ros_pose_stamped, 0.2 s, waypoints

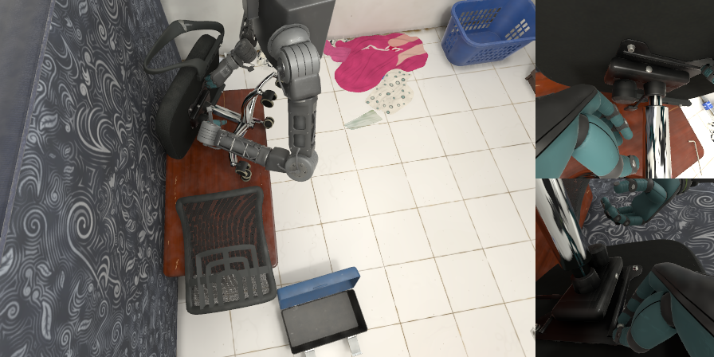R 289 -104 690, 65 -42 -63, 62 78 12, 0, tips 15 37 124, 16 57 125, 7 44 65, -10 42 58. L 287 93 667, -69 -38 -62, -73 42 55, 22, tips 15 -29 124, 21 -66 126, 4 -66 125, -12 -66 122. Base. Camera 322 794 1839, -12 -32 -94, -95 32 1
right_pose: {position: {x: 0.2889, y: -0.1041, z: 0.6900}, orientation: {x: 0.320, y: 0.845, z: -0.091, w: 0.420}}
right_gripper: {position: 0.0000}
right_thumb: {thumb_x: 0.0152, thumb_y: 0.0366, thumb_z: 0.1242}
right_index: {index_x: 0.0160, index_y: 0.0568, index_z: 0.1250}
right_middle: {middle_x: 0.0067, middle_y: 0.0445, middle_z: 0.0650}
right_ring: {ring_x: -0.0098, ring_y: 0.0423, ring_z: 0.0576}
left_pose: {position: {x: 0.2871, y: 0.0930, z: 0.6665}, orientation: {x: 0.536, y: -0.723, z: -0.058, w: 0.431}}
left_gripper: {position: 0.0223}
left_thumb: {thumb_x: 0.0152, thumb_y: -0.0285, thumb_z: 0.1243}
left_index: {index_x: 0.0210, index_y: -0.0656, index_z: 0.1257}
left_middle: {middle_x: 0.0041, middle_y: -0.0660, middle_z: 0.1252}
left_ring: {ring_x: -0.0124, ring_y: -0.0662, ring_z: 0.1217}
base: {forward: 0.0000, left: 0.0000, turn_left: 0.000}

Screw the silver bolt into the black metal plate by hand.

right_pose: {position: {x: 0.2900, y: -0.1045, z: 0.6887}, orientation: {x: 0.356, y: 0.817, z: 0.027, w: 0.453}}
right_thumb: {thumb_x: 0.0160, thumb_y: 0.0458, thumb_z: 0.1211}
right_index: {index_x: 0.0170, index_y: 0.0478, index_z: 0.1220}
right_middle: {middle_x: 0.0067, middle_y: 0.0444, middle_z: 0.0645}
right_ring: {ring_x: -0.0098, ring_y: 0.0431, ring_z: 0.0563}
left_pose: {position: {x: 0.2880, y: 0.0932, z: 0.6667}, orientation: {x: 0.536, y: -0.724, z: -0.058, w: 0.431}}
left_thumb: {thumb_x: 0.0152, thumb_y: -0.0282, thumb_z: 0.1244}
left_index: {index_x: 0.0209, index_y: -0.0656, index_z: 0.1258}
left_middle: {middle_x: 0.0041, middle_y: -0.0657, middle_z: 0.1244}
left_ring: {ring_x: -0.0125, ring_y: -0.0656, ring_z: 0.1217}
base: {forward: 0.0000, left: -0.0001, turn_left: 0.000}
